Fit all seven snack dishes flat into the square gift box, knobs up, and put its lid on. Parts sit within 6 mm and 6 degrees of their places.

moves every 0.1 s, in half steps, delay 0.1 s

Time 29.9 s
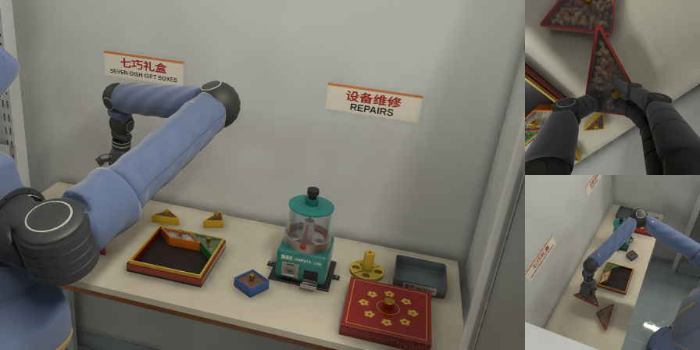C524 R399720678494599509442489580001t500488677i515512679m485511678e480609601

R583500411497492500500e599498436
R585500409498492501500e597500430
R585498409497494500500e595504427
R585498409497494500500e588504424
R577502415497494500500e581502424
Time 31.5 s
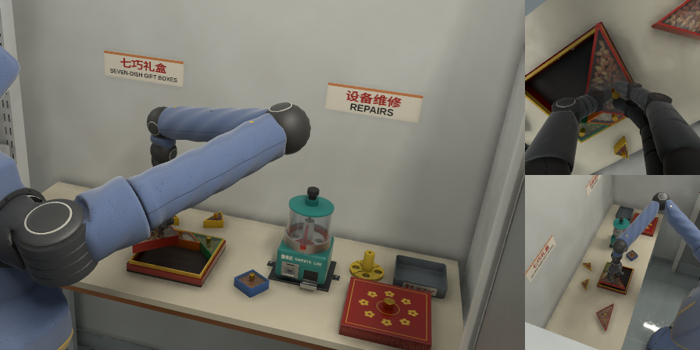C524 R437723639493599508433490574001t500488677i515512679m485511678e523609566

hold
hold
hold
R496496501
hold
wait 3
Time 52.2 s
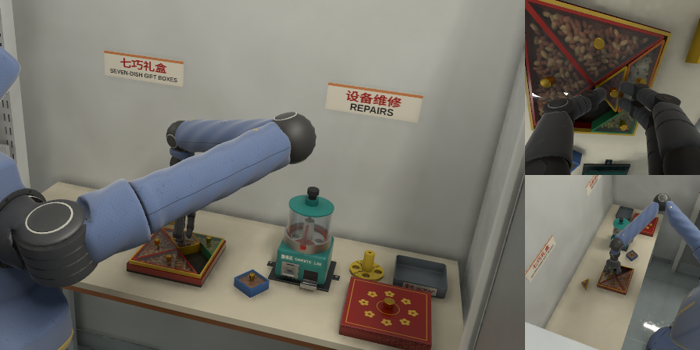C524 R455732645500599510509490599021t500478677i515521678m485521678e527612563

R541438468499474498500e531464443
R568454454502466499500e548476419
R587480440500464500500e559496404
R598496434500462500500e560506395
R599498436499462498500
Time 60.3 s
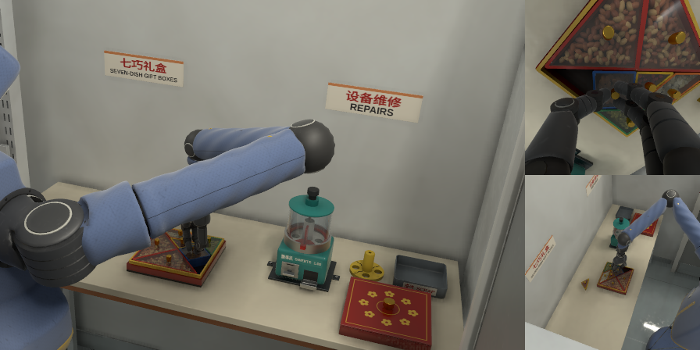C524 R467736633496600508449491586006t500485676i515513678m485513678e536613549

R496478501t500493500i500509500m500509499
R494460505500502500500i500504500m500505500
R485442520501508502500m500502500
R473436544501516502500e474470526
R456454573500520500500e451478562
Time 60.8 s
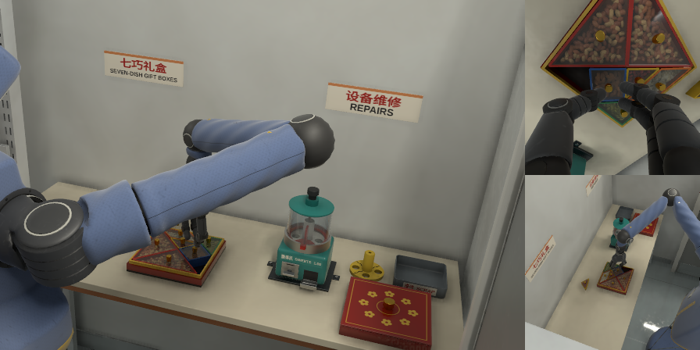C524 R465727636496599509453490588021t500478676i515521678m485521678e535609549

R444480594500522500500e439494583
R441496604500524500500e434506589
R441496604501524502500e431508586
R441496604501522502500
R441496604503522500500
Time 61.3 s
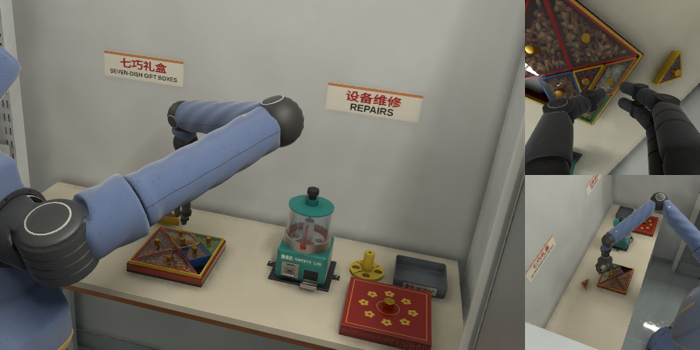C524 R450723665497600509475491596021t500478676i515521678m485521678e515607574

R439498603503524500500
R440498602503524500500e414520579
R446502596503520498500e414518572
R452508584503516498500e421522562
R466518556503512500500e447526543
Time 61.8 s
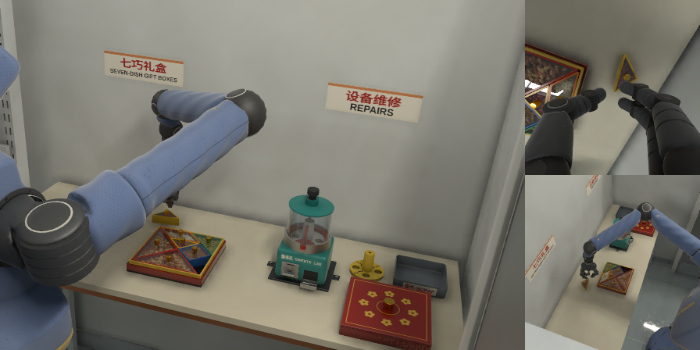C524 R437724689499600509492491599021t500478676i515521678m485521678e497610591

R482520530503508500500
R495514511
hold
hold
hold
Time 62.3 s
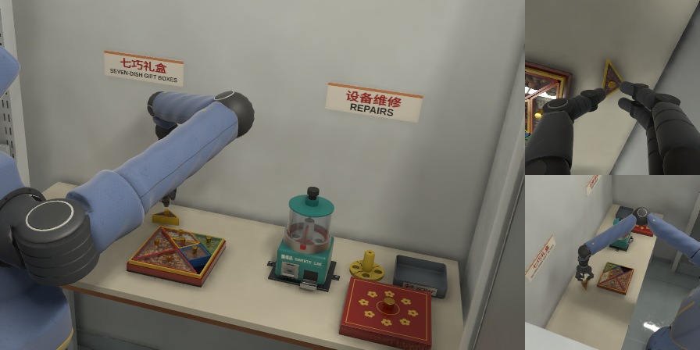C524 R433728695499599510497490599021t500478676i515521678m485521678e490614597

hold
hold
hold
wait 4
R496512498
R495526496
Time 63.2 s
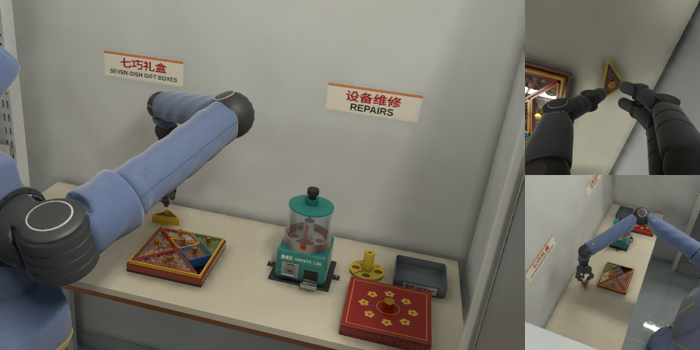C524 R433728695499599510497490599021t500478676i515521678m485521678e490614597

R495536496
R496536498t500504500i500496500m500497500
R496534498i500495500m500496500
R496526498t500504500i500495500m500496500
R496514498t500504500i500495500m500496500
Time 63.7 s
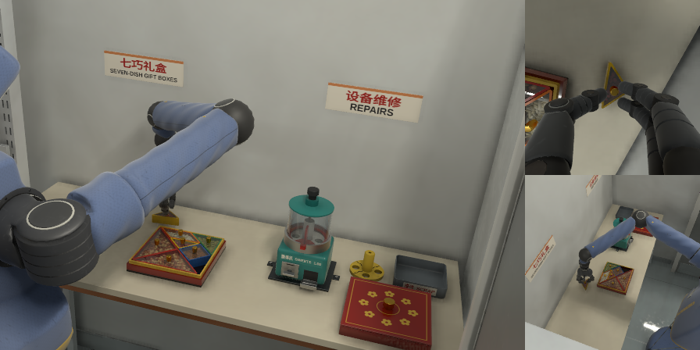C524 R433738695499599510497490599014t500481676i515517678m485518678e490621598

Rt500504500i500495500m500496500
Rt500504500i500495500m500496500
Rt500504500i500495500m500496500
Rt500504500i500495500m500496500
Rt500501500i500499500m500499500
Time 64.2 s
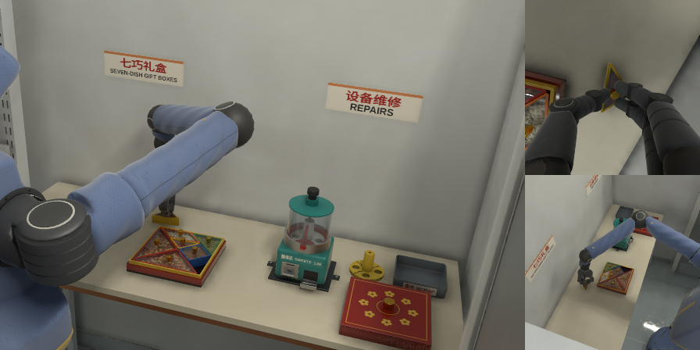C524 R433739695499599510497490599004t500486677i515511678m485514678e490621598

Rt500503499i500498499m500498499
Rt500503498
Rt500505498i500496498m500496498
Rm500496499
R497494500i500497499
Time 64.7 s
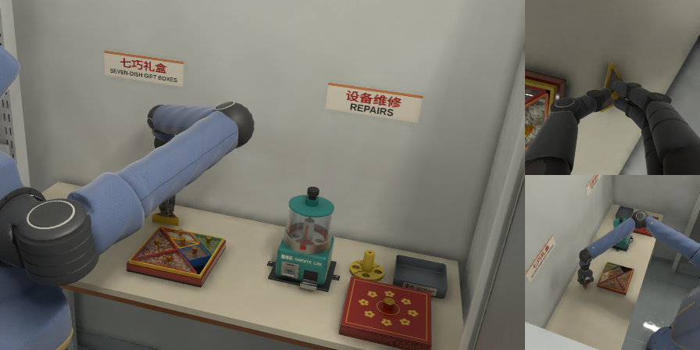C524 R433739695499599510497490599002t500487676i515509678m485513678e490621598

R497486500
R499474498
R498450497e497472495
R500428493500498500500e497458492
R511420475500480500500e520452476
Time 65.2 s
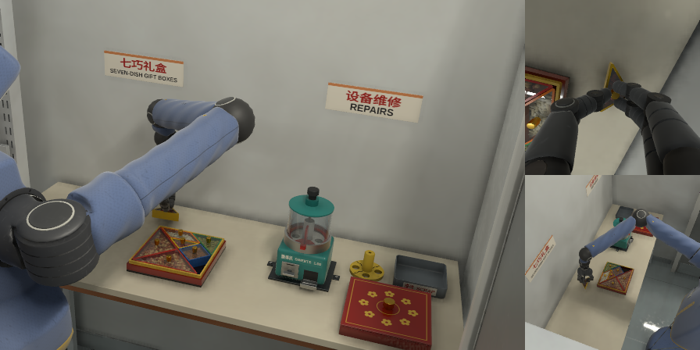C524 R433730694499599510497490599002t500487676i515509678m485513678e490615597

R525428450500462500500e544452459
R542456421500450500500e569458438
R552480401499444498500
R557496390499442498500
R557500390497442500500
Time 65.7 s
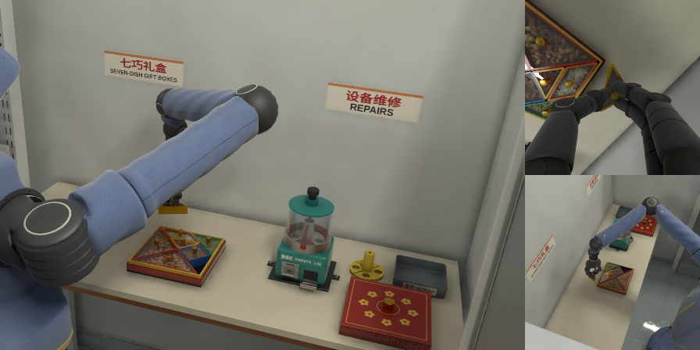C524 R444720674496599510454489588002t500487676i515509678m485513678e509604579

R557498390497442500500e578486417
R557498390497442500500e571484414
R556498389497442500500e569486411
R556500389497442500500e565490409
R557498390497444500500e560490408
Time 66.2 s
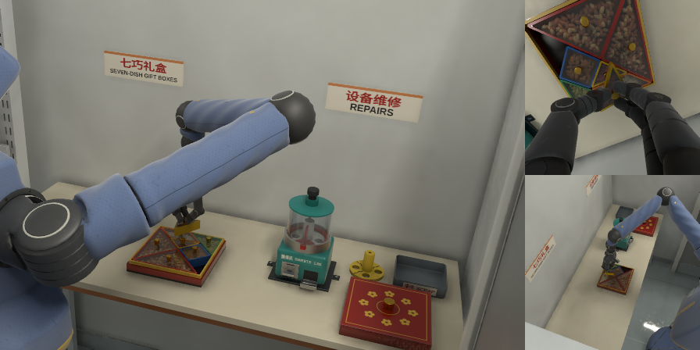C524 R458720647492599507419489557002t500487676i515509678m485513678e525600560

R556500393497444500500e555496409
R553502398497448500500e550498412
R547508407497456500500e543504422
R532514435497468500500
R516520464497478500500
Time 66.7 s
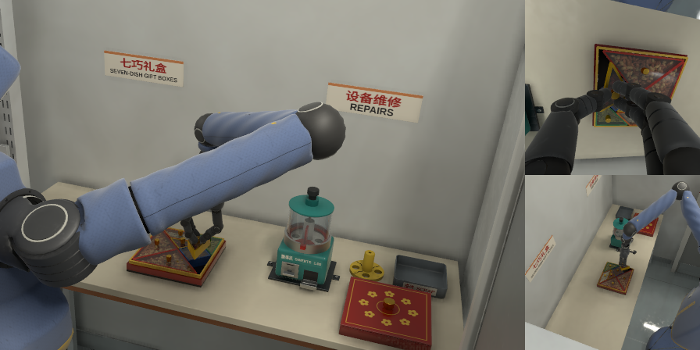C524 R472721621489599502402489515002t500487676i515509678m485513678e538598536

R505512487
hold
R497498500499500498500
hold
hold
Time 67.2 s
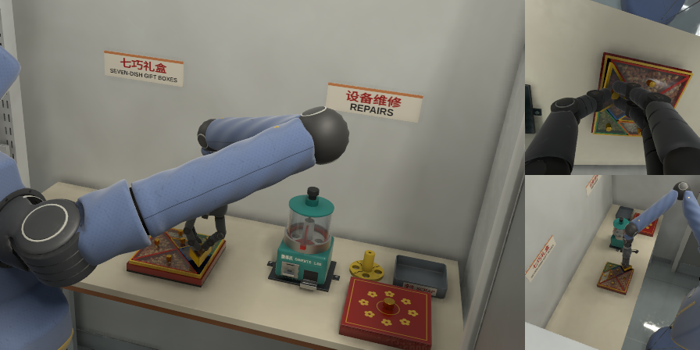C524 R473724618489599501401489509002t500487676i515509678m485513678e540600533

Ri500499500m500495498
hold
hold
Rt500503499m500496498
hold
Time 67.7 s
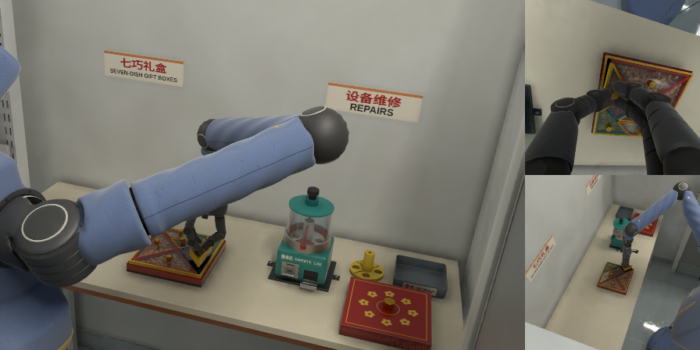C524 R473724618489599500401489509002t500487676i515510678m485513678e540600534

hold
Rm500497499
hold
hold
hold
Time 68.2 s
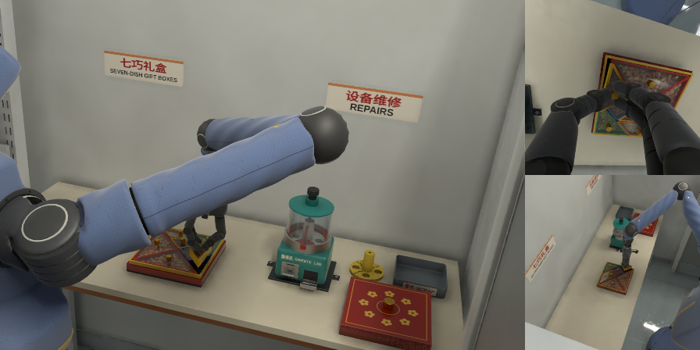C524 R473724618489599500401489509002t500487676i515510678m485513678e540600534

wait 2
R497496500500494500500
R497498500498488501500
R497508500498490501500
R497518500
R496522498
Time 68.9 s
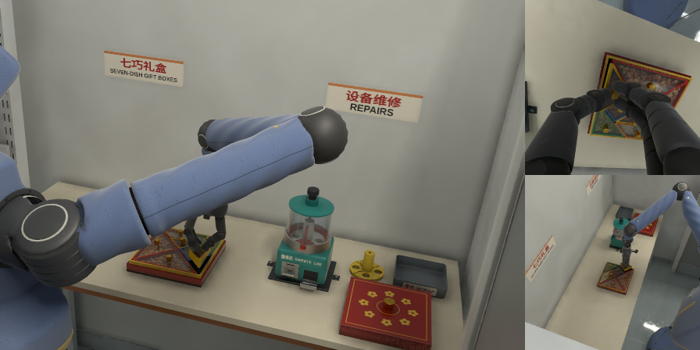C524 R473725618489599499401489503002t500487676i515510678m485513678e540600534

R498522497
R498520497t500503499i500499500
R499520498e499512508
R497520500
R497518500
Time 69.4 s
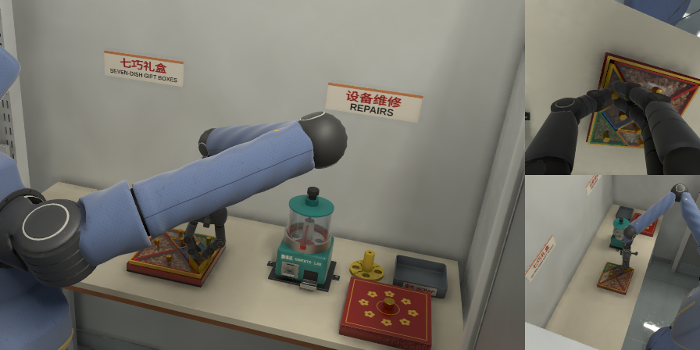C524 R473732618489599499401489503002t500487677i515510679m485513678e540603536

R499516498
R499514498
R499512498
R497508500
hold
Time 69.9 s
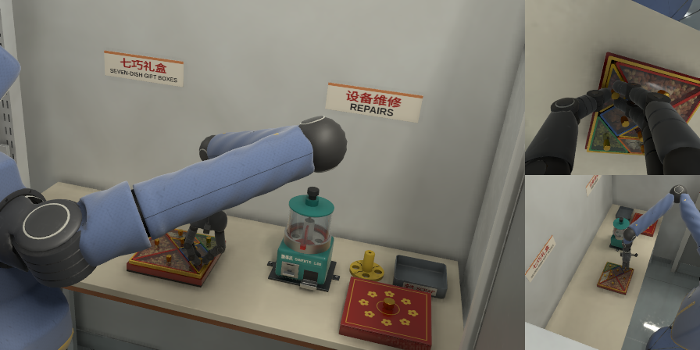C524 R473736618489599499401489503002t500487676i515510679m485513678e540606537

hold
Rt500502499m500498499
Rt500501500i500499500m500499500
R497498500t500499500i500501500m500501500
R499494498t500498500i500503500m500502500
R499476498t500496500i500504500m500504500
R502456496500500497500t500495500i500505500m500505500e498476487
R517436486t500488500i500516500m500513500e504464465
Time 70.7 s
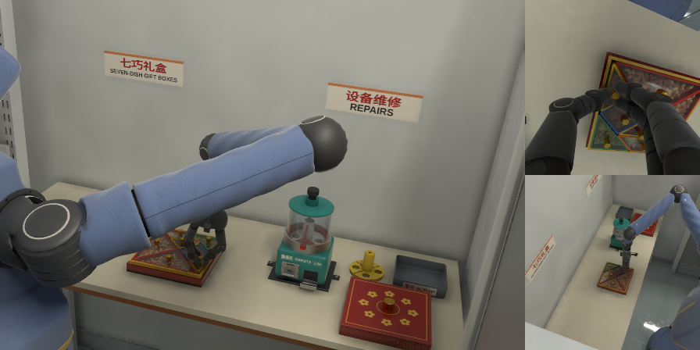C524 R474732618489599499401489503009t500483677i515513679m485517678e540604536

R539432472t500485500i500520499m500517500
R573454455499498498500i500515499m500512500
R598484442499498498500i500507500m500505500e537508404
R612498440e537516400
R611498442500498497500e532518403
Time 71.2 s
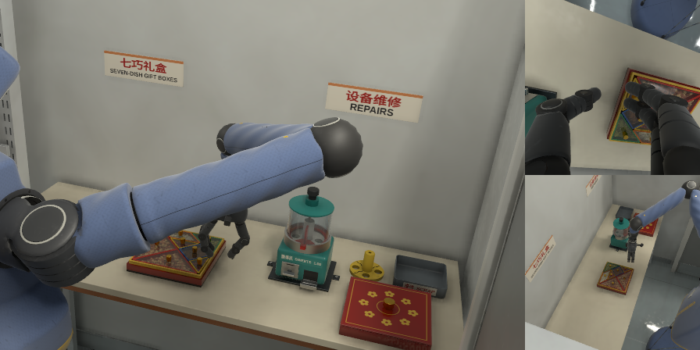C524 R495723606490599500401490502040t500469677i515531678m485531678e548601513

R612498444499498496500e528522409
R615496447e523524412
R617498450499500496500e517524421
R618498455499498496500e515522428
R618496459499498496500e511520440
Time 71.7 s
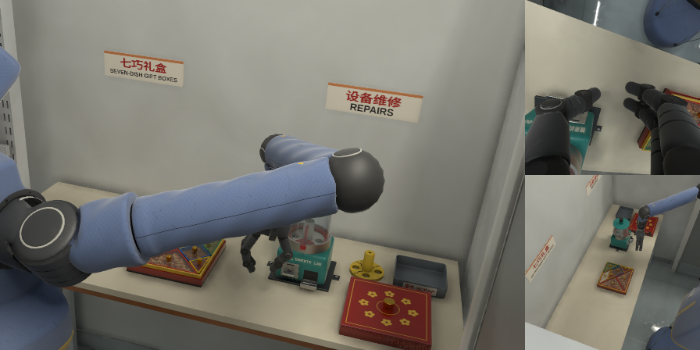C524 R526723592491600500400491500040t500468677i515531678m485531678e553607490

R622496464e508520453
R624498470499500496500e506518464
R625498475499498496500e504514475
R625496482e502508489
R624496485498498494500e501506502
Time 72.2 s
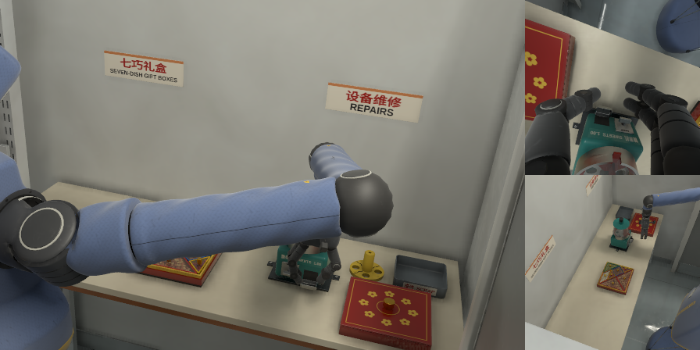C524 R556723585492600500400492499040t500468677i515531678m485531678e555611480

R626496491500500493500e500502514
R627496492501500494500e500500524
R628496497501498494500e499498540
R627494502
R621494507e500514562
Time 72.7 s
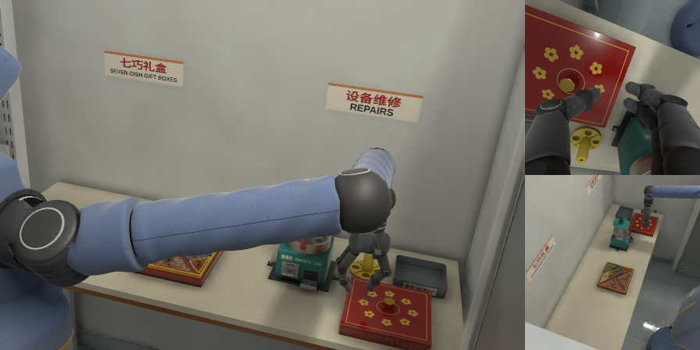C524 R590724583494600500400494498040t500468677i515531678m485531678e555611483

R607500509e501524566
R575510508
R542516504
R514512502499498496500
hold
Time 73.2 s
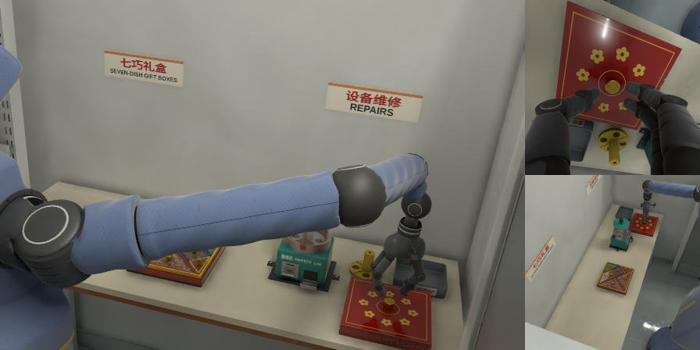C524 R611727584494600500400494498040t500468677i515531678m485530678e555614495

hold
R497496500
hold
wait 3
R496508498
R495522496
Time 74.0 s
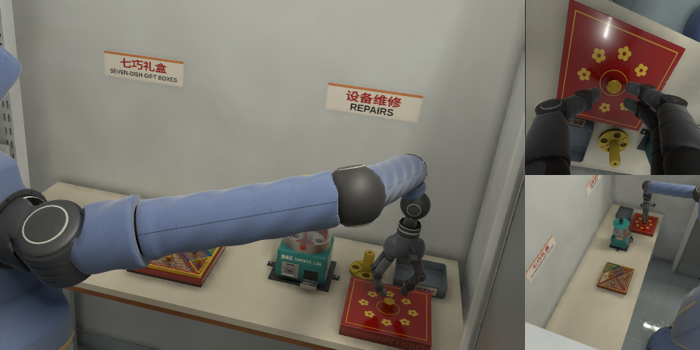C524 R611727584495600500400495497040t500468677i515531678m485530678e555614495

R495532496
R496532498t500504500i500495500m500496500
R496528498t500505500m500495500
R496524498t500505500i500494500m500495500
R496512498t500505500i500494500m500495500
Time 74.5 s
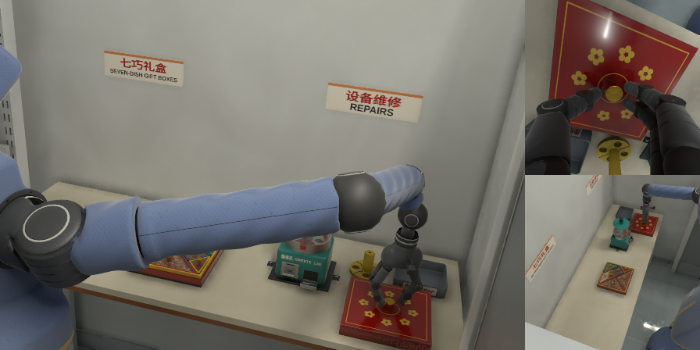C524 R611735584495600499400495497034t500471677i515527678m485528678e555618496

Rt500505500i500495500m500495500
Rt500505500i500494500m500495500
Rt500505500i500494500m500501500
Rt500502499i500498499m500498499
Rt500506498i500496498m500495498
R497496500t500508497i500494497m500492498
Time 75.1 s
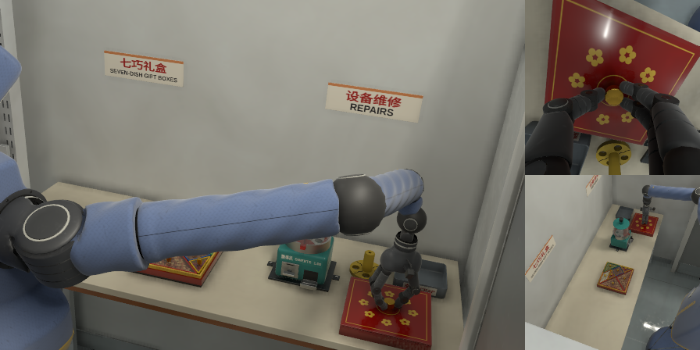C524 R611737584495600500400495497022t500477677i515521678m485523678e556619495

hold
Rt500508497i500493498
Ri500494498
hold
Rm500493498
R497494500
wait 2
R496482498
R498466497
R497440495t500509497
R492420486i500494498m500492498
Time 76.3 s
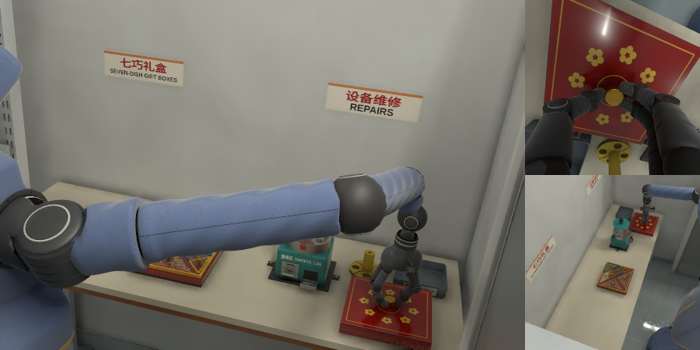C524 R611735584495600500400495497022t500478676i515520678m485523678e555618495

R482424454t500510496i500493497m500491497
R471442418t500512496i500492498m500490497
R449464399
R429480401i500492498e501528381
R413490427t500511496e496518405
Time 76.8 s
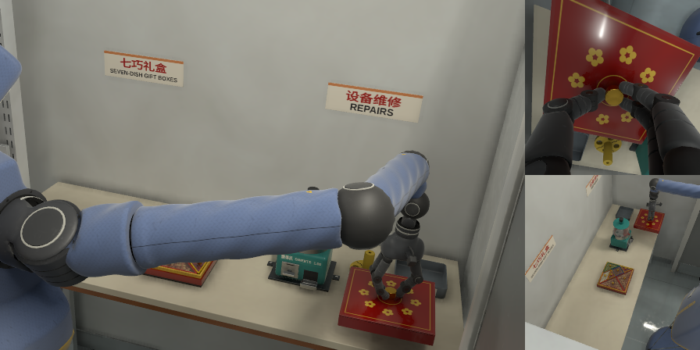C524 R603719566496600501400496497021t500478676i515520678m485523678e556618467

R407492456e493504436
R399490476e493494456
R383492491e494494467
R370494504e497496485
R368496518e500494503
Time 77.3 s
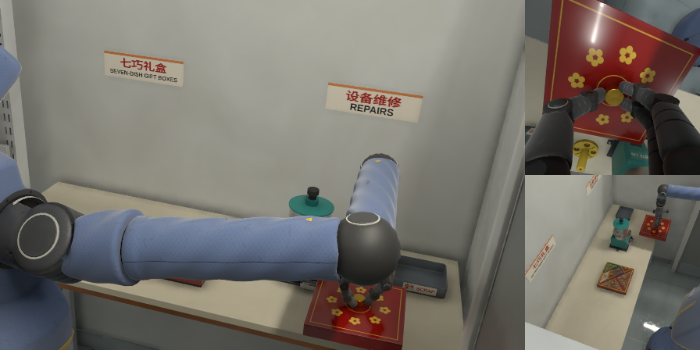C524 R580718558497600500400497497021t500478676i515520678m485523678e554619454

R368496526e500486517
R368496528e500480524
R367494531e501476532
R367494531e501474539
R369496530501498504500e499470547
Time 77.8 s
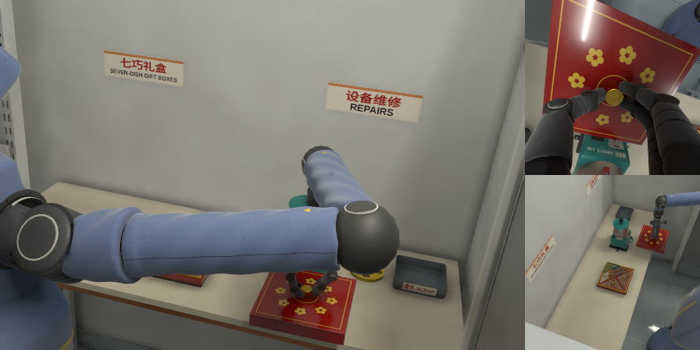C524 R542718565497600499400497497021t500478676i515520678m485523678e554612461

R369496530e498468553
R369496530e495464562
R369496530e492464572
R368494533e489462581
R368496536e485460592
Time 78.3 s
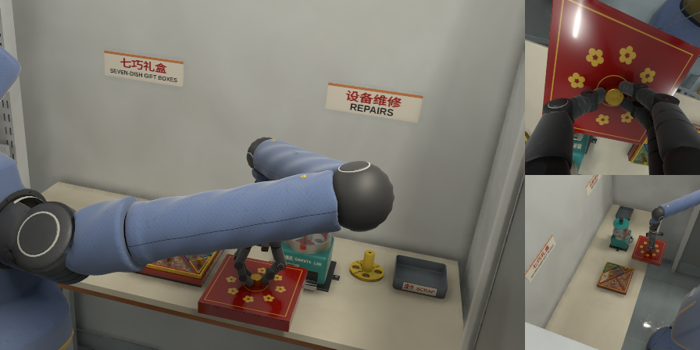C524 R509718573497600499400497496021t500478676i515520678m485523678e551600481

R371496543e479460604
R378496556e472462616
R385496570e465466623
R395496583e459470628
R404496593e453478627
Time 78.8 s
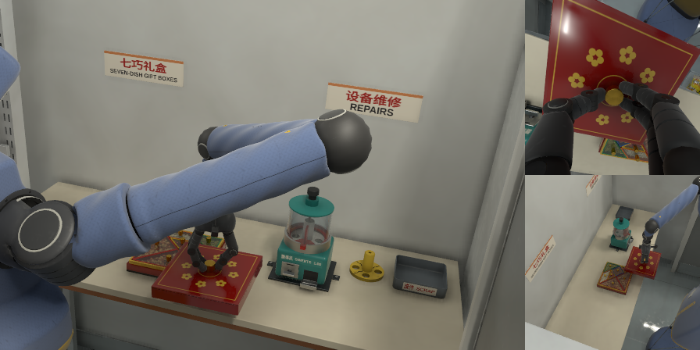C524 R478718588497600499400497496021t500478676i515520678m485523678e542588515

R417496604e450486619
R431498613e448494613
R443496620e447498607
R451496621e447502597
R456500618e448510592
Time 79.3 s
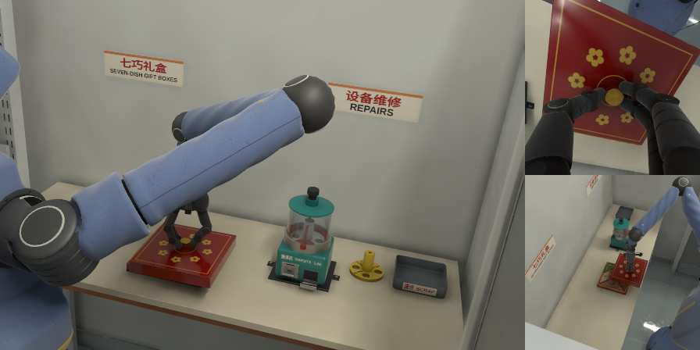C524 R460718617496600499400496496021t500478676i515520678m485523678e527584546

R465504602e454514577
R476512569e470514554
R486518535
R492510513
hold
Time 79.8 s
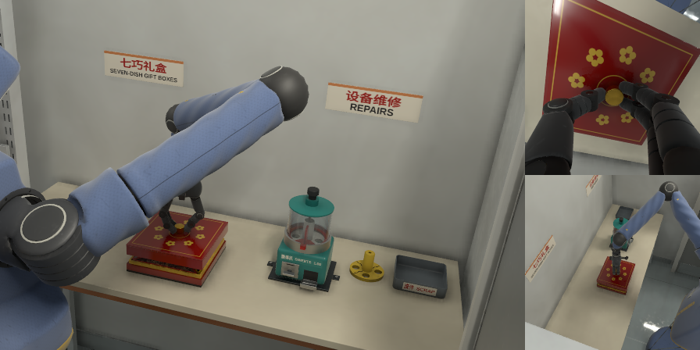C524 R454721636496600499400496496021t500478676i515520678m485523678e519587559

hold
hold
hold
hold
R497498500
hold
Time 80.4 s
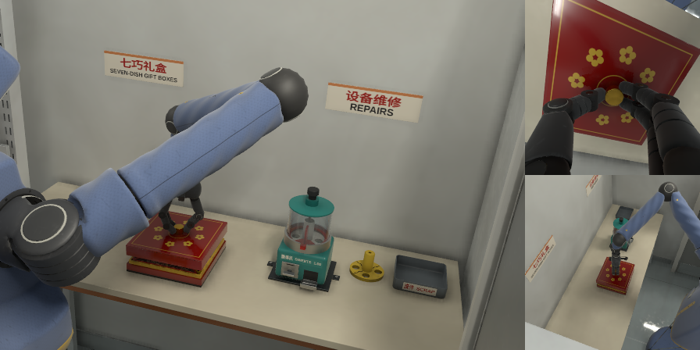C524 R454721636495600499400495496021t500478676i515520678m485523678e519587559

R499498498
hold
R497496500
hold
hold
hold
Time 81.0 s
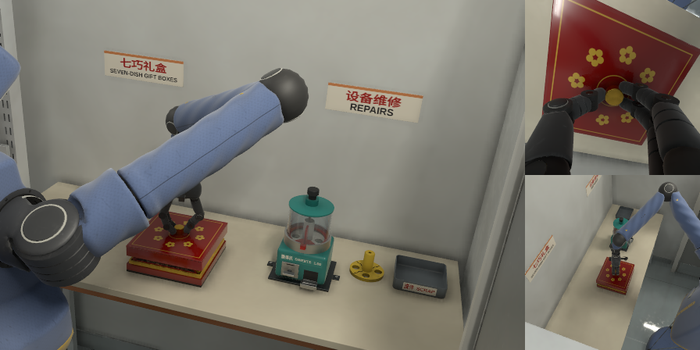C524 R454722637495600500400495496021t500478676i515520678m485523678e519587559

hold
R499498498
R499502498501498502500
R496506498
R496506498501498502500
R497506500
R499506498
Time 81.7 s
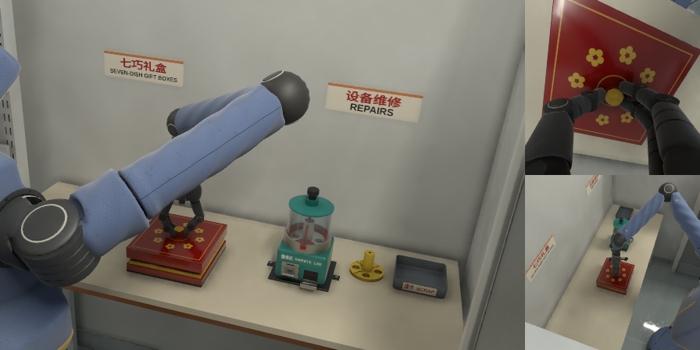C524 R454724636494600500400494495021t500478676i515520678m485523678e520589559

R497506500
R497506500
R497506500
R498506497
R498508497
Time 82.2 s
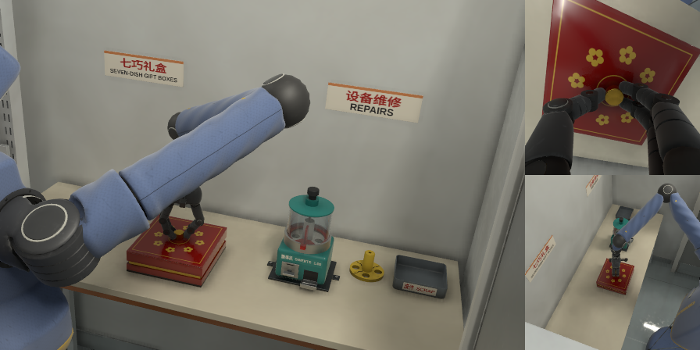C524 R454727636494600500400494495021t500478676i515520678m485523678e520591560

R497508500
R497506500
R497506500
R497506500
hold
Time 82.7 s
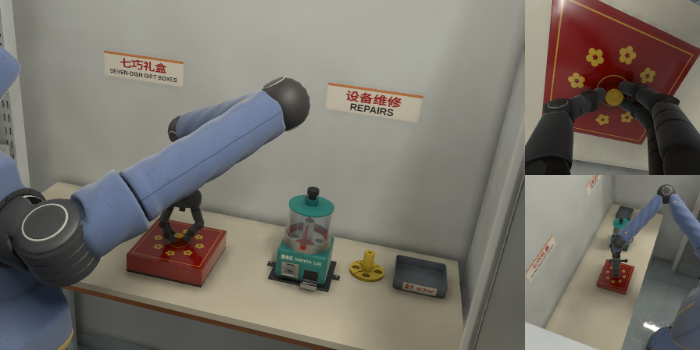C524 R454730636494600500400494495021t500478676i515520678m485523678e521593561

hold
Rt500507498i500495499m500494498
Rt500501500i500499500m500499500
R498498497t500499500i500501500m500501500
R498494497t500497500i500503500m500502500
R499480498t500496500i500504500m500504500e498492497
R497462500t500494500i500508500m500506500e497478490
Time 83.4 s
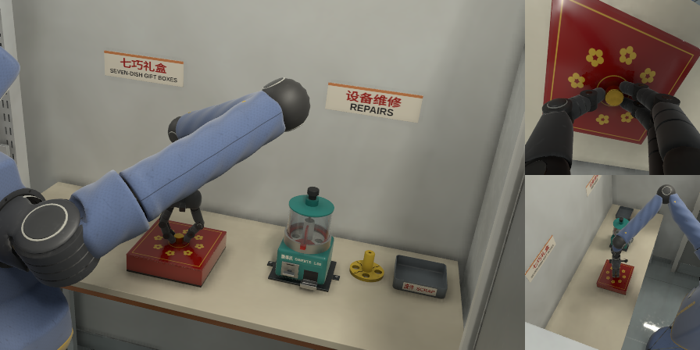C524 R454729636494600500400494495025t500476677i515522678m485525678e521592561

R496436498t500493500i500508500m500507500e496466481
R496418498m500504500e497460475
R497410500e496456474
R497416500e494458475
R497432500m500499500e495468479
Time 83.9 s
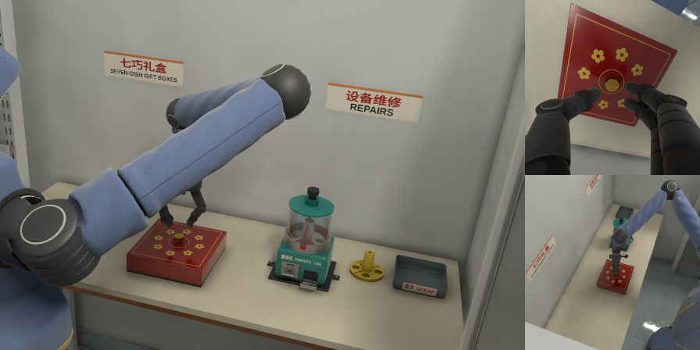C524 R454711636494600501400494495040t500468677i515530678m485531678e519581554

R497454500e496482488
R499476498e499492496
R499492498
hold
hold
